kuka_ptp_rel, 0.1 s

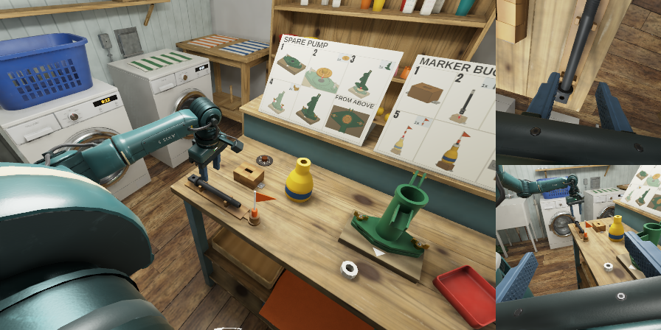R joints -19 30 42 124 -52 91 -68, 287 -269 315, 26 96 -7, 96 -24 16, 110. L joints 33 61 -31 93 -121 95 -70, 456 449 136, 6 12 -99, -100 -7 -7, 46. Torso joints 483. Base. Head 36 40. Camera 98 50 601, 62 45 -64, 59 -81 0

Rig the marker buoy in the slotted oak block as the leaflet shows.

L: PTP_REL {A1 0.28, A2 -0.35, A3 -1.96, A4 -0.14, A5 -3.88, A6 -0.40, A7 0.01}
